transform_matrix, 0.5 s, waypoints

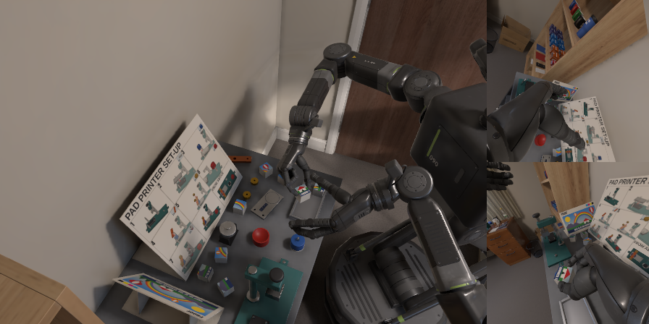R 428 -131 965, -17 74 -65, 98 22 0, 17, tips 15 24 124, 15 67 125, 7 45 62, -10 42 56, -22 42 51. L 512 48 1199, 65 -72 -23, -65 -69 32, 96, tips 15 12 123, 21 -106 124, 4 -106 125, -13 -107 122, -28 -104 102. Base. Camera 753 460 1903, -16 -61 -77, -96 28 -3
right matrix: -0.141 0.976 -0.168 0.428 0.633 0.220 0.743 -0.131 0.761 -0.002 -0.648 0.965; gripper: 0.017; thumb: 0.015 0.024 0.124; index: 0.015 0.067 0.125; middle: 0.007 0.045 0.062; ring: -0.010 0.042 0.056; little: -0.022 0.042 0.051
left matrix: 0.391 -0.651 0.651 0.512 0.057 -0.689 -0.723 0.048 0.918 0.320 -0.232 1.199; gripper: 0.096; thumb: 0.015 0.012 0.123; index: 0.021 -0.106 0.124; middle: 0.004 -0.106 0.125; ring: -0.013 -0.107 0.122; little: -0.028 -0.104 0.102
base: 0.000 0.000 0.000

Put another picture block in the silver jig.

right matrix: -0.371 0.815 -0.445 0.380 0.527 0.580 0.622 -0.151 0.765 -0.004 -0.644 0.931; gripper: 0.002; thumb: 0.019 0.062 0.109; index: 0.022 0.030 0.108; ring: -0.010 0.041 0.057
left matrix: 0.389 -0.650 0.653 0.512 0.058 -0.690 -0.722 0.049 0.920 0.319 -0.230 1.199
